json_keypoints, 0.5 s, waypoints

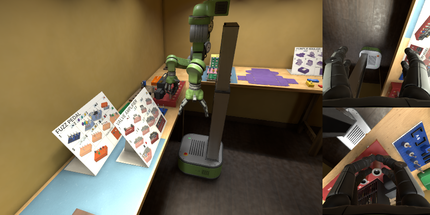R 262 198 123, 0 0 -100, 63 78 0, 0, tips 19 -8 146, 18 5 146, -18 20 146, -18 -18 147. L 44 574 203, 0 0 -100, 99 12 0, 126, tips 18 74 147, 18 -74 147, -18 -74 147, -18 74 147. Base. Camera -44 1382 722, 28 -81 -51, -95 -30 -4
{"right": {"points": [262.2, 198.4, 243.3, 256.0, 190.4, 123.3, 268.6, 205.9, 123.3], "thumb": [18.5, -7.5, 146.2], "index": [18.4, 5.4, 146.0], "middle": [-18.4, 20.1, 146.3], "ring": [-18.4, -18.1, 146.6]}, "left": {"points": [43.9, 573.9, 323.3, 116.7, 582.5, 203.5, -28.4, 565.5, 203.2], "thumb": [18.4, 74.0, 146.6], "index": [18.4, -74.1, 146.5], "middle": [-18.4, -74.1, 146.5], "ring": [-18.4, 74.1, 146.5]}, "base": [0.0, 0.0, 0.000]}

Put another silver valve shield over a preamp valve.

{"right": {"points": [262.4, 198.4, 243.6, 249.9, 182.8, 123.6, 275.0, 213.5, 123.6], "thumb": [18.5, -21.3, 146.7], "index": [18.4, 21.1, 146.5], "middle": [-18.4, 23.1, 146.3], "ring": [-18.4, -22.6, 146.5]}, "left": {"points": [44.0, 574.8, 323.2, 116.8, 582.7, 203.3, -28.3, 566.0, 203.1]}, "base": [0.0, 0.4, 0.000]}
